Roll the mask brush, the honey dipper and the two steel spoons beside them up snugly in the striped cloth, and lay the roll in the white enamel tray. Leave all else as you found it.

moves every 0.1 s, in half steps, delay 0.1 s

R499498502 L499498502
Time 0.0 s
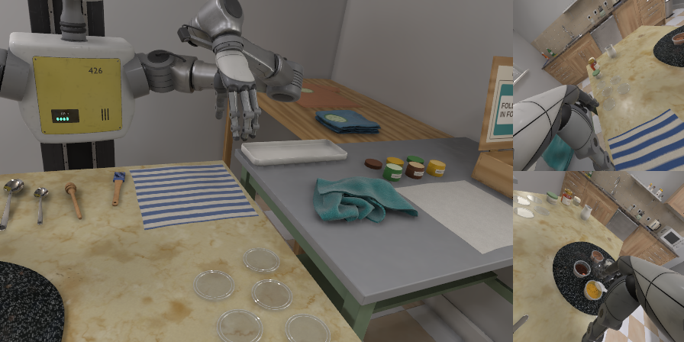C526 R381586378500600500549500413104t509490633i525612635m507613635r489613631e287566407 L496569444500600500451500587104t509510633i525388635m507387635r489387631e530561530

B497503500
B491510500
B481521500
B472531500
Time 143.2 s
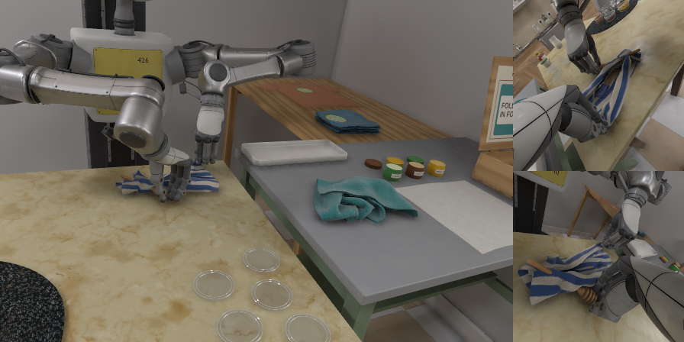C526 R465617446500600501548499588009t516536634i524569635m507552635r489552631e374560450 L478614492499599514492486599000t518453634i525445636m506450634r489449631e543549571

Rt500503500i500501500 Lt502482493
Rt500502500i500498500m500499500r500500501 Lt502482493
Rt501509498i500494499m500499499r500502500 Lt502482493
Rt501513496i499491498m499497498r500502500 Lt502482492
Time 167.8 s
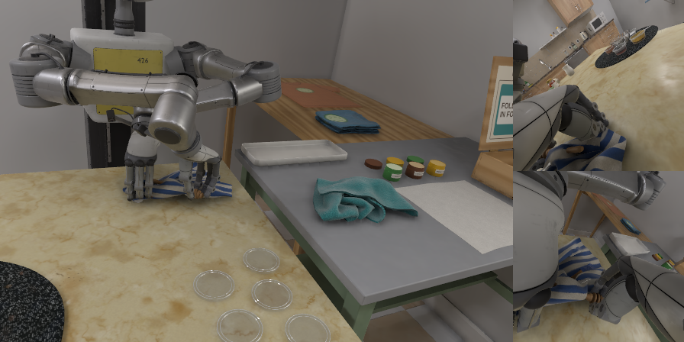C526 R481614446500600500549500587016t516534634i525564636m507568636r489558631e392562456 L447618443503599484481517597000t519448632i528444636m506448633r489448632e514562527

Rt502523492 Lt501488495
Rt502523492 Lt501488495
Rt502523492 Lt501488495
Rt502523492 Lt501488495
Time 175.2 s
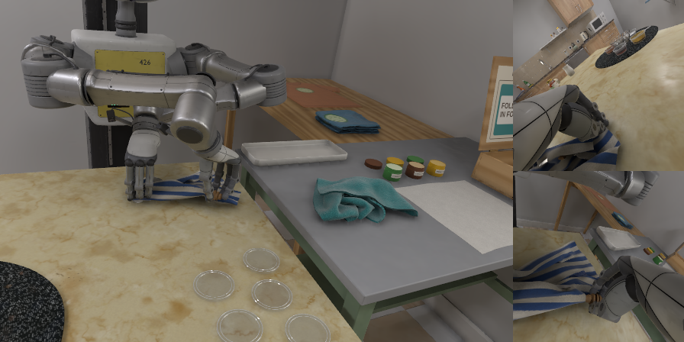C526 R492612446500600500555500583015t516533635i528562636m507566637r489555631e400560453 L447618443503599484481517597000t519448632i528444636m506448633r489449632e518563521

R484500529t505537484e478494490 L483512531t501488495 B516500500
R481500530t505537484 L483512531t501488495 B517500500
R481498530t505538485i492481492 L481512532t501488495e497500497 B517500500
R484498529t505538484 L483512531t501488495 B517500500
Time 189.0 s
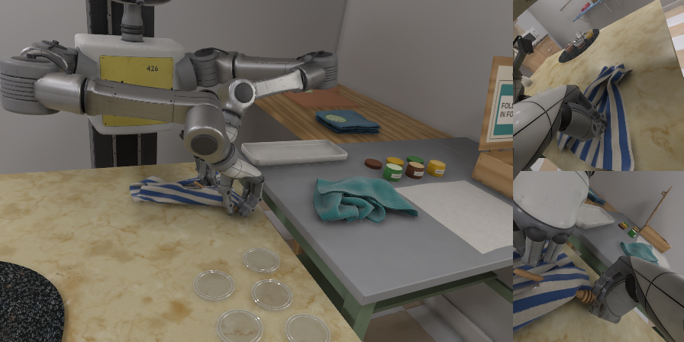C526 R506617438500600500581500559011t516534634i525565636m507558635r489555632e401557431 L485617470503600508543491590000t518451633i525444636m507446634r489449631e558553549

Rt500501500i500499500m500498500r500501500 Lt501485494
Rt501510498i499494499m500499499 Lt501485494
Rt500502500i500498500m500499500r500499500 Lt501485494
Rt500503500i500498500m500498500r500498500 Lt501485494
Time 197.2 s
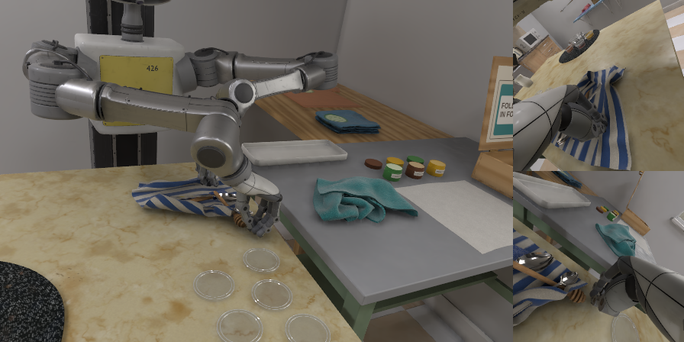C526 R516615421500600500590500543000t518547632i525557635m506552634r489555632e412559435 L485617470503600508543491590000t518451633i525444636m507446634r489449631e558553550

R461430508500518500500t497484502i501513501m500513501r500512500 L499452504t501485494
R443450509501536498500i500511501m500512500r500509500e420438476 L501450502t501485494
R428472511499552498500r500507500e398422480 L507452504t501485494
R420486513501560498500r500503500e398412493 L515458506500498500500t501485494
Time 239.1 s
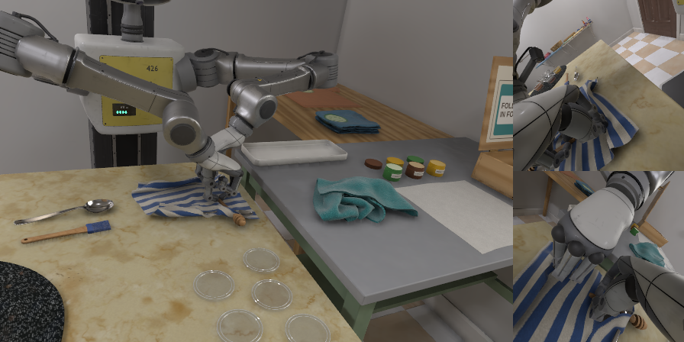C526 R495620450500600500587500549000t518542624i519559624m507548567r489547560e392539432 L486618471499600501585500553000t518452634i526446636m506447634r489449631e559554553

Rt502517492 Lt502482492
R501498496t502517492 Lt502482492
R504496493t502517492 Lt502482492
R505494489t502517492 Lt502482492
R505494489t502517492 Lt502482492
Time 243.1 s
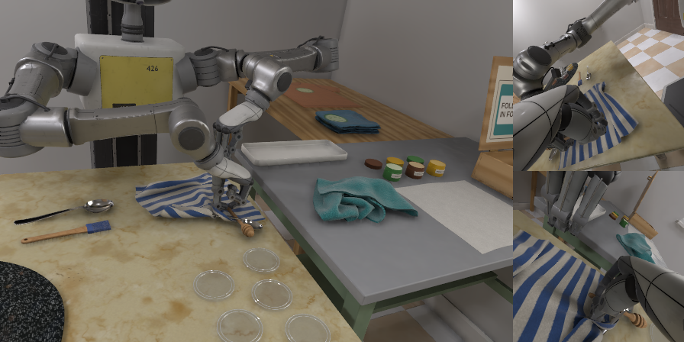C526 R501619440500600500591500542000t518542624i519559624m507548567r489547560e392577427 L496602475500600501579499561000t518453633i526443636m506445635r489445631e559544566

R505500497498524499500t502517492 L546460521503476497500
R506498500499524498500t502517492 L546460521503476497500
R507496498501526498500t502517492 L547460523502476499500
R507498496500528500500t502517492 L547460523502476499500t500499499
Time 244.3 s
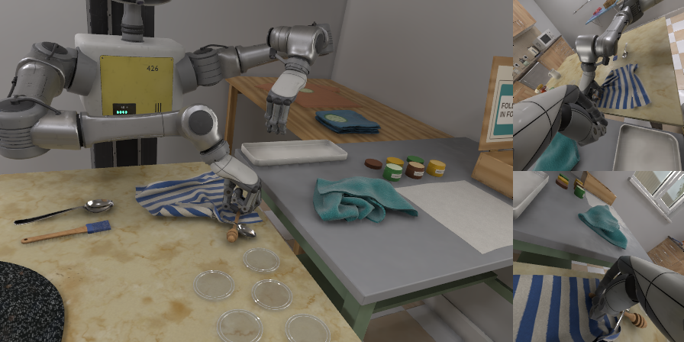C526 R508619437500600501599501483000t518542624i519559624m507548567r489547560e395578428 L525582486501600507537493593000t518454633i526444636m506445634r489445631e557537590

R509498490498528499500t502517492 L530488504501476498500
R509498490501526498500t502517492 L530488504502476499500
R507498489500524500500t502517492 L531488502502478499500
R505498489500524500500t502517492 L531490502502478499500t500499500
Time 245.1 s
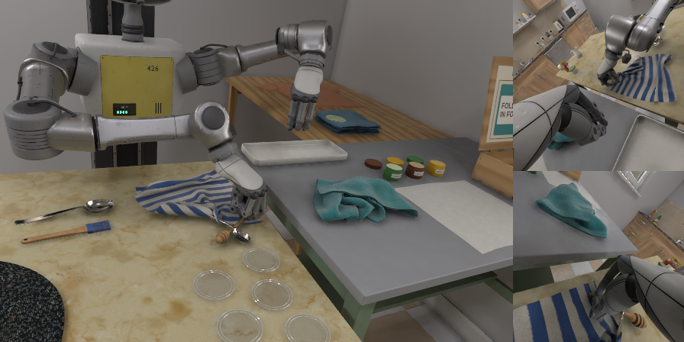C526 R511619433500600500586500449000t518542624i519559624m507548567r489547560e401578431 L537579487500600509509491599000t518454633i526444636m506445634r489445631e556536594

R501498496t502517492
Rt502517492
R498496499498500499500t502517492
Rt502517492
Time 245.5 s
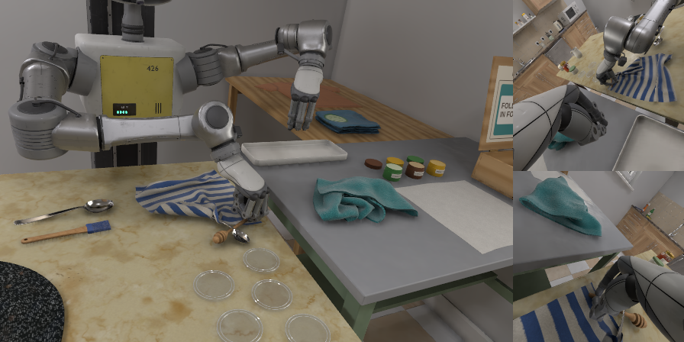C526 R512619431500600501582500443000t518542624i519559624m507548567r489547560e403578431 L537579487500600509509491599000t518454633i526444636m506445634r489445631e556536594

Rt502517492
Rt502517492
Rt502517492
Rt502517492
Rt502517492
Rt502517492
R498500501t501512495i502489494
Rt500504499i500497499
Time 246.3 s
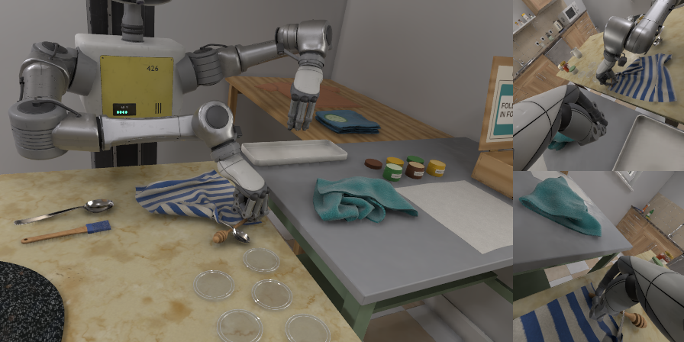C526 R512619431500600500582500443000t518542624i519559624m507548567r489547560e403578431 L537579487501600509509491599000t518454633i526444636m506445634r489445631e556536594

R498502501t500499500i500501500
hold
Rt500499500i500501500
R498496499t500498500i500502500 Li500502500
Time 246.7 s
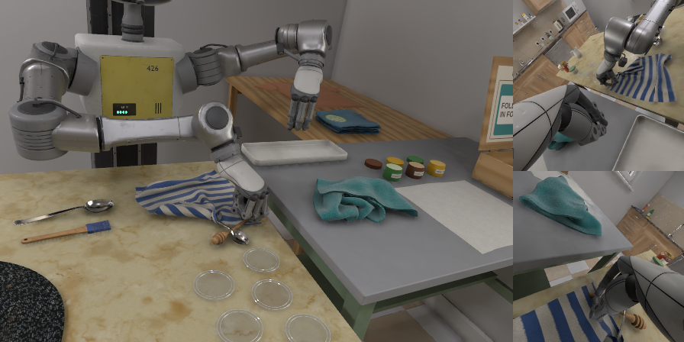C526 R512620431500600500582500443000t518541624i519560624m507548567r489547560e403579431 L537579487501600509509491599000t518454633i526444636m506445634r489445631e556536594

R498494499t499496500i499504500
R498490501t499494499i499507499m500499504r500498504
R498482501t499492499i499508500m500498507r500499505 Li499502499
R498456501t499494499i499506500m500498508r500499506
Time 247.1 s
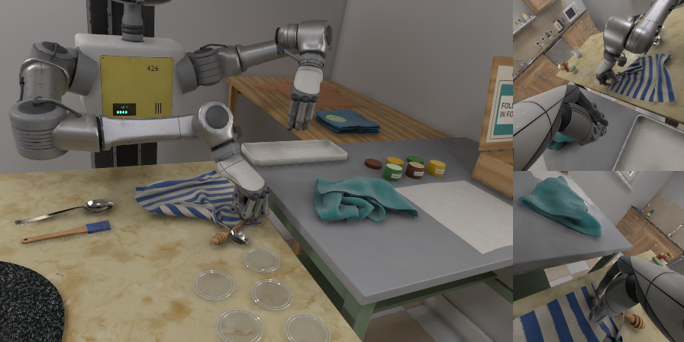C526 R512619431500600500582500443003t517537624i519564624m507548568r489546561e403578431 L537579487500600509509491599000t518454633i526444636m506445634r489445631e556536594

R496438499502498501500m500500507r500499506
R493440496500484500500m500501506r500499505
R488458492500468500500r500499504
R482478489500452500500i500500499r500499502
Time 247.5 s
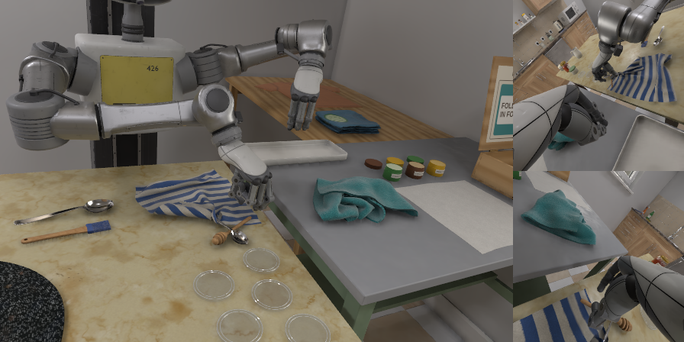C526 R512609431500600500585500447011t516531623i518570624m507547578r489544569e402573431 L537579488500600509509491599000t518454633i526444636m506445634r489445631e556536594

R481490486500442500500
R480496484501438498500
R480496484502438499500t500501500
R480496484502440501500
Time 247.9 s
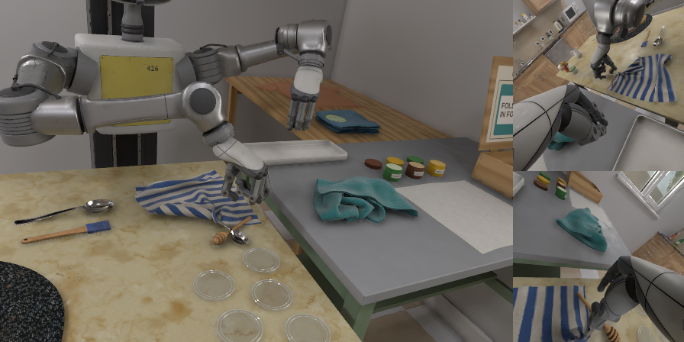C526 R509606428500600500599500483012t516531623i518570623m507547580r489543571e396571428 L537579487501600509509491599000t518454633i526443636m506445634r489445631e556536594

R481496485500440500500
R479496486500438500500
R479496486500438500500
R479496486500438500500
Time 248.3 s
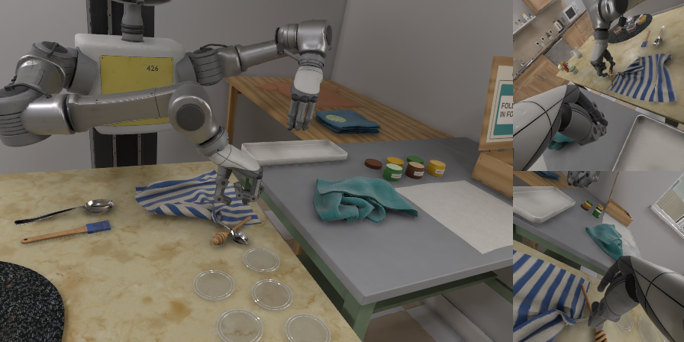C526 R505606425500600500596500526011t517532623i518570623m507547580r489543571e396571428 L537579487501600509509491599000t518454633i526444636m506445634r489445631e556536594

R483500487500438500500
R486510490500442500500
R491518495500452500500
R496514501500472500500
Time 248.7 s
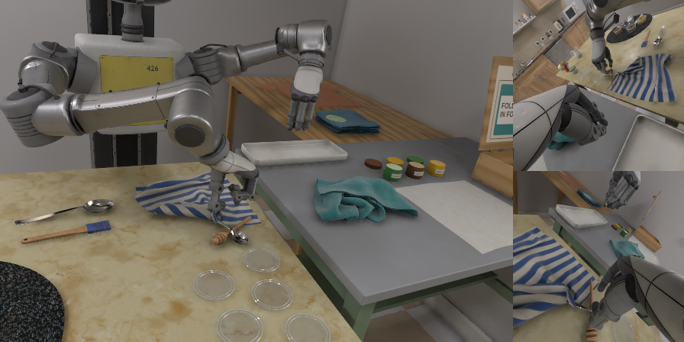C526 R502607422500600500576499565011t517532623i518570623m507547580r489543571e403571431 L537579487501600509509491599000t518454633i526444636m506445634r489445631e556536594

hold
hold
hold
R496498499
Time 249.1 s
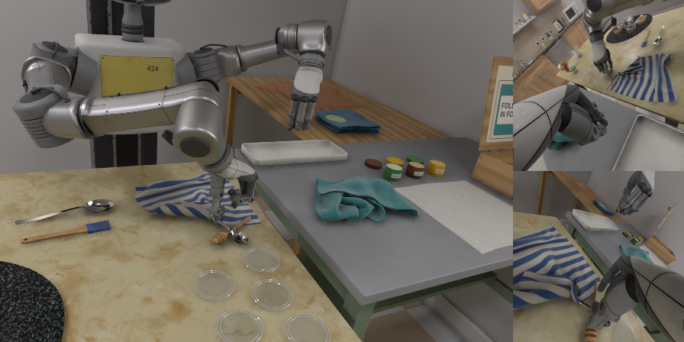C526 R502609422500600501568499574011t517532623i518570623m507547580r489543571e407572433 L537579487501600509509491599000t518454633i526444636m506445634r489445631e556536594

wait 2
R498500501t500501499 Lt500498499
R497518495500504500500t501505499i501497500e504504501
R499538489500510500500t501505500i501496500 Lt500498500i499503499
R497542489i501496500
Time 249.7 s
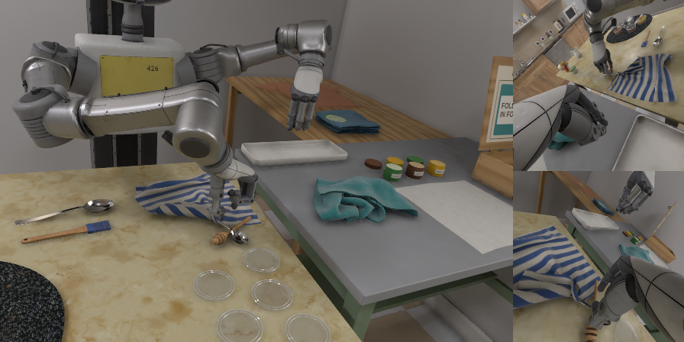C526 R501610422500600501569500573009t517533622i518570623m507547580r489543571e407572433 L537579487501600509509491599000t518453633i526443636m506445634r489445631e556535594

R497534497t501504500i500496500
R498522501t501505500i500496500
R497512503t501505500i500496500
R498506501t501505500i501495500 L498498501
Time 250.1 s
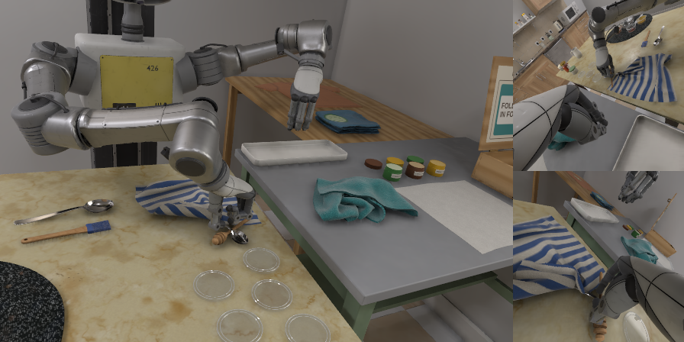C526 R501617420500600501571500570002t518538622i519565624m507547580r489543571e406576432 L537579487500600509509491599000t518453633i526443636m506445634r489445631e556535594

Rt501505500
Ri500495500
Rt500501499i500498499 Li499502499
Rt500504498i500495497m500500498r500500498
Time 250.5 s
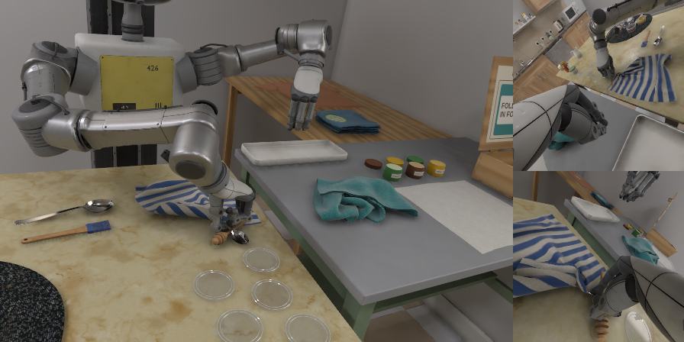C526 R502618420500600501571500570000t518544623i519561624m507547580r489543571e406577432 L537579487501600509509491599000t518453633i526443636m506445634r489445631e556535594

Ri501496497m500500497r500500497 Lt500499499
Rt501505498i501495498m500500496r500500497
Ri500497499m500500497r500501497
Rt500506498i500496499m500500497
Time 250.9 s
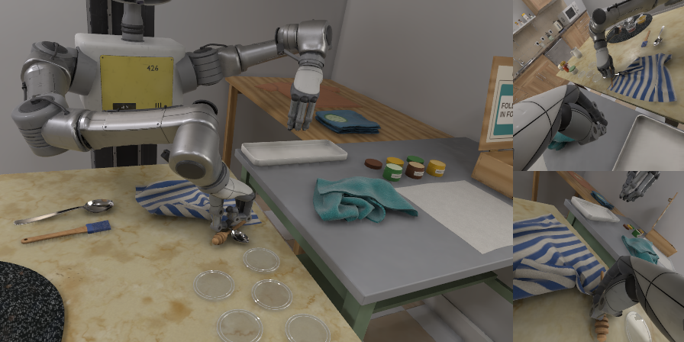C526 R502618420500600501571500570000t519544622i520559623m507547577r489543568e406577432 L537579487501600509509491599000t518453633i526443636m506445634r489445631e556535594

Ri501496498m500500497r500501497
Rt500507498i501495498m500500497r500501497
Rt500507497i501494497m500500497
Rt500504498i500497499
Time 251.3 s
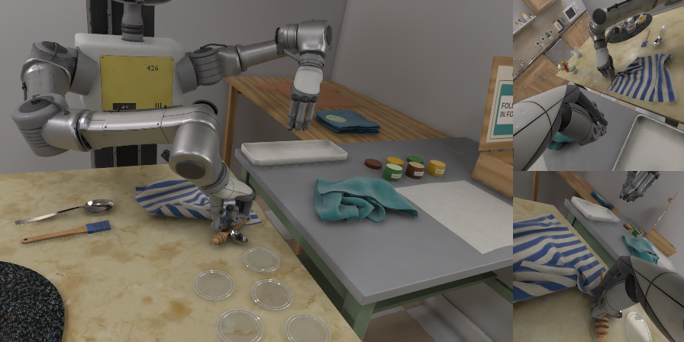C526 R502619420500600501571500570000t519546622i520558623m507547573r489545565e406577432 L537579487501600509509491599000t518453633i526443636m506445634r489445631e556535594

R498494501
R498486499t500504498m500500501r500500501
R501478496496502499500
R504474493491504495500
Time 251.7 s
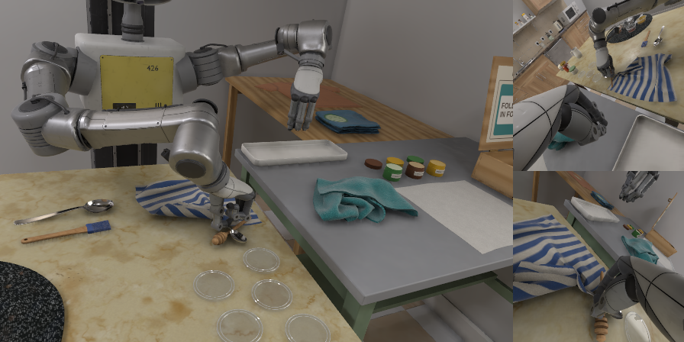C526 R502618420500600501571500570000t519546622i519558623m507547571r489545564e406576432 L537579487500600509509491599000t518453633i526443636m506445634r489445631e556535594

R507474489486506492500
R509476488484508489500
R512478487482508489500
R513478483483510487500
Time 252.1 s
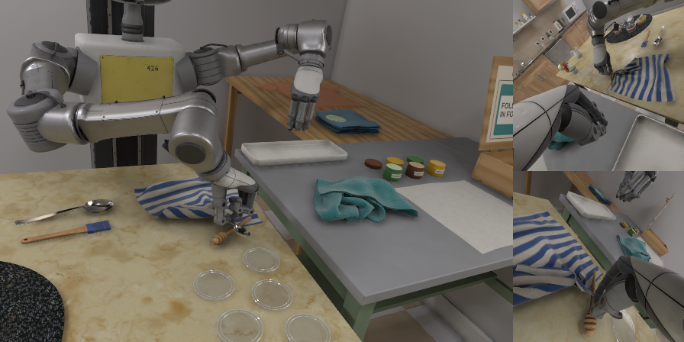C526 R504613417504600492574502567000t519545622i519558623m507547572r489545565e404574431 L537579487500600509509491599000t518453633i526443636m506445634r489445631e556535594

R512478480483510487500
R512478478485510488500e491488495
R512478478485508488500
R512478478483510487500
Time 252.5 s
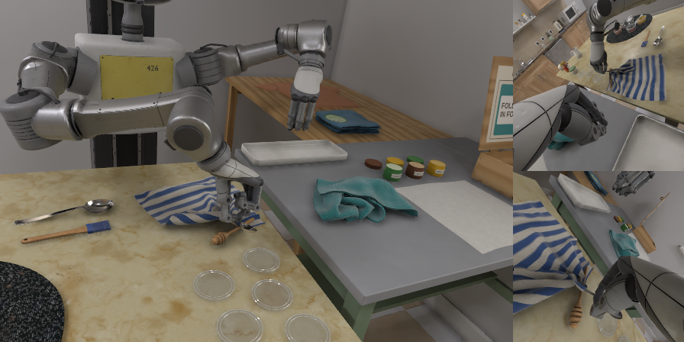C526 R507609413511597480579504562000t519545622i519558623m507547572r489545565e401572430 L537579487500600509509491599000t518453633i526443636m506445634r489445631e556536594

R509484484486508490500
hold
hold
Rt500504499m499500501r500499501
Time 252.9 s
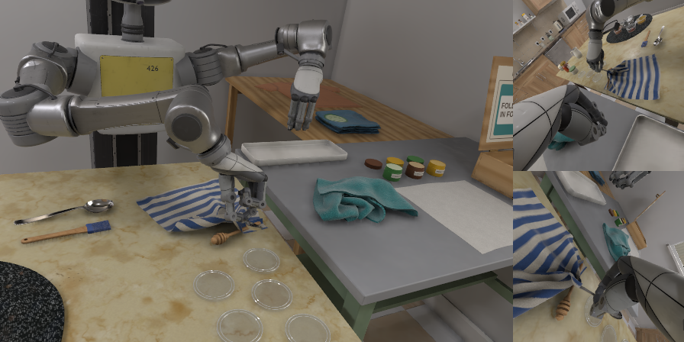C526 R510605409516594471582504557000t519545622i519558623m507547572r489545565e399571429 L537579487501600509509491599000t518453633i526443636m506445634r489445631e556536594

Rt500504499
hold
Rm500500501
L493500496500504500500
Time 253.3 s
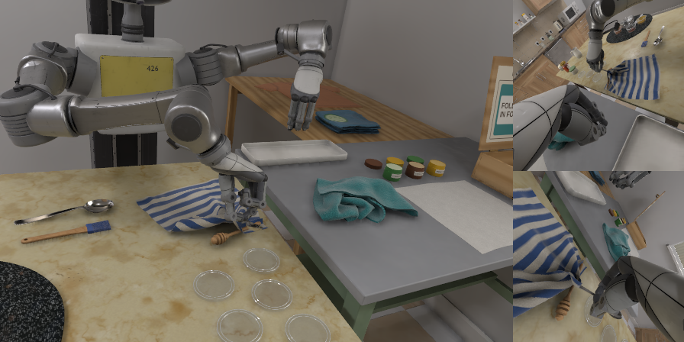C526 R510606409516594471582504557000t519546622i519559623m507547573r489544565e399571429 L537579487501600509509491599000t518453633i526443636m506445634r489445631e556536594

L471512477500518500500
L449524459498530499500
L439532450498538501500
L439530450498540501500
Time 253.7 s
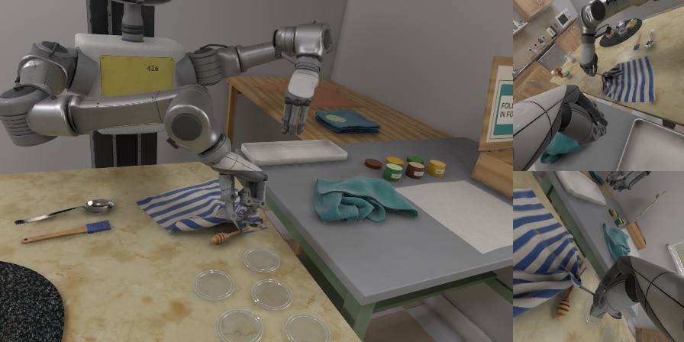C526 R509606409516594471582504557000t519546622i519559623m507547573r489544565e399571429 L532582483502600509521491597000t518453633i526443636m506445634r489445631e557536589

L439530450498540501500
L439530450498540501500e505514422
L439532450498540501500e501516419
L439532450496538501500e499520421
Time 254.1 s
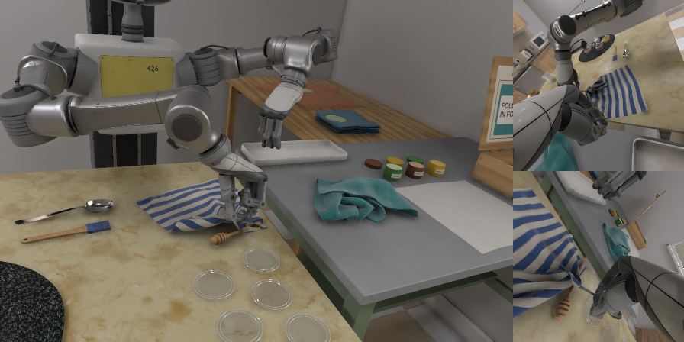C526 R510606409516594471582504557000t519546622i519559623m507547573r489544566e399571429 L520589472503600507548492588000t518453633i526443636m506445634r489445631e559539574

L437540450495532503500e497528420
L435548451497526503500e495534420
L432554452496520505500e492534423
L432558452495518505500
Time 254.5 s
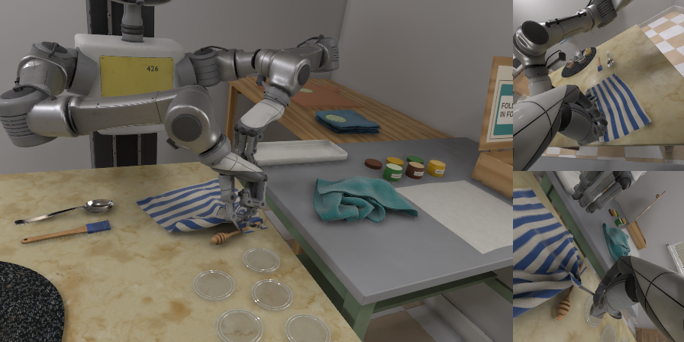C526 R509606409516594471582504557000t519546622i519559623m507547573r489544566e399571429 L509596463503600505566495575000t518453633i526443636m506445634r489445631e558544557

L436558455495518505500
L442556461495516503500
L459546474
L477538487
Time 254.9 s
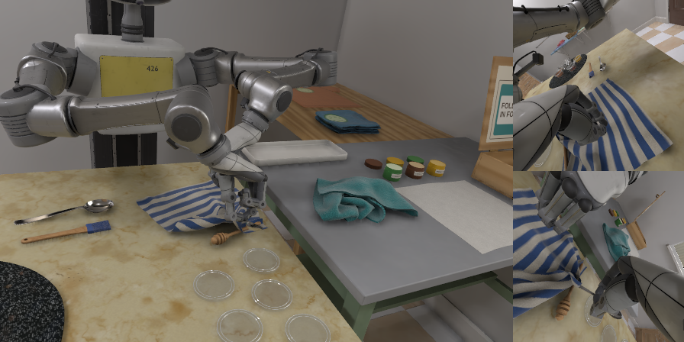C526 R509606409516594471582504557000t519546622i519559623m507547573r489544566e399571429 L496608453500600502576498565000t518453633i526443636m506445634r489445631e555552543

L489532495
L494530498
Lt500498500
L498504501t501494499i499509498m500501500r500504500
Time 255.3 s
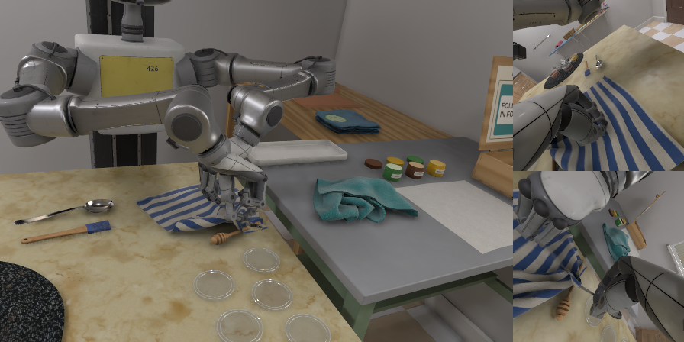C526 R509606409516594471582504557000t519546622i519559623m507547573r489544566e399571429 L491617450500600501577499564000t518453633i526443636m506445634r489445631e555556539

Lt503487496i497513496m500503499
Lt504482493i496515494m500505498
hold
L499500502
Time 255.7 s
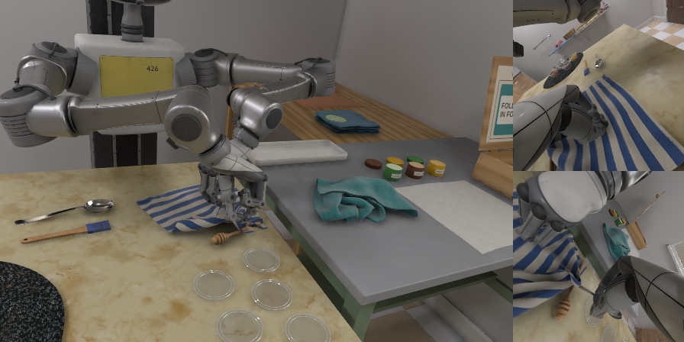C526 R509606409516594471582504557000t519546622i519559623m507547573r489544566e399571429 L491618450500600501577499564000t518453633i526446636m506446634r489449631e555557539

L499504502t502482493i495515494
L498508501t502482493
L498510501t502482493
L500510500500500500500t502481492
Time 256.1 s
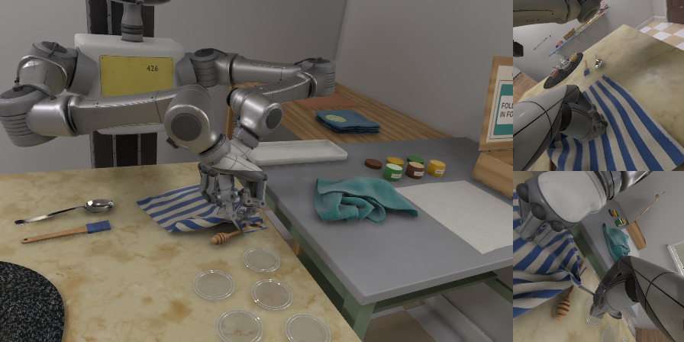C526 R509605409516594471582504557000t519546622i519559623m507547573r489544565e399571429 L491618450500600501577500564000t518453634i525445636m506447634r489449631e555557540

Lt502481492
Lt502481492
Lt502481492
Lt502481492
Lt502481492
R498498499498500499500 Lt502481492
R502494494495502496500 L500512500t502481492
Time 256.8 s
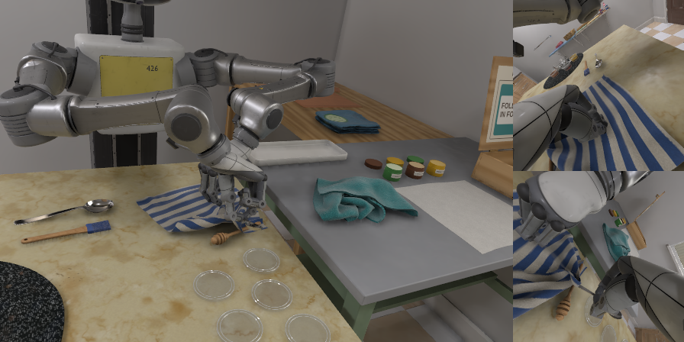C526 R509605409516594471582504557000t519546622i519559623m507547573r489544566e399571429 L491618450499600501577500564000t518453634i525445636m506448634r489449631e555557540

R503490490491502493500 Lt502481492
R504490487489502493500t500504498i500497499 L500510500t502481492
R504490487489502493500 Lt502481492
R506490487489502493500 Lt502481492
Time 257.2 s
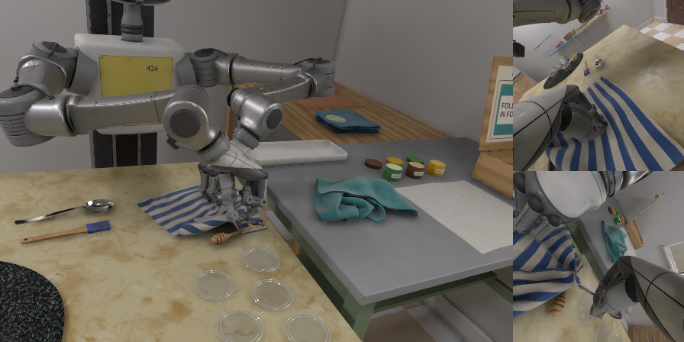C526 R510604407519592466583504556000t519546622i519559623m507547573r489544566e398571429 L491618450499600501577500564000t518453634i525445636m506448634r489449631e555557540

R506490487490502491500 Lt502481492
R506490487490502491500 Lt502481492
R504490487489502493500 Lt502481492
R506488487489502493500 Lt502481492
